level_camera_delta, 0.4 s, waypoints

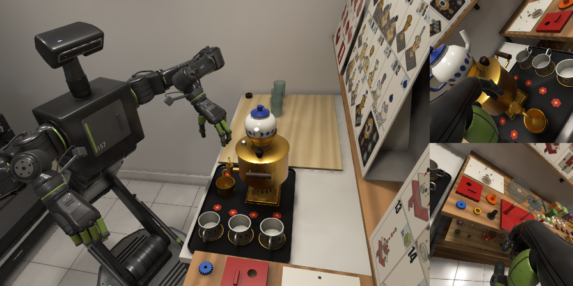R -354 570 487, 0 100 0, 83 0 -56, 8, tips 17 31 106, 18 64 108, 7 43 74, -10 41 66, -22 39 60. L -73 589 895, 2 100 1, -79 1 62, 81, tips 15 2 124, 24 -95 125, 7 -95 126, -10 -40 66, -21 -40 59. Base. Camera 827, -7 56 82, 99 12 0

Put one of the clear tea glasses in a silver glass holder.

R500500501500500500501t499500501i500500500m500500500r500500500l500500500 L565512630501481501499i500500500m500500500r500500500l499500499 B500500500
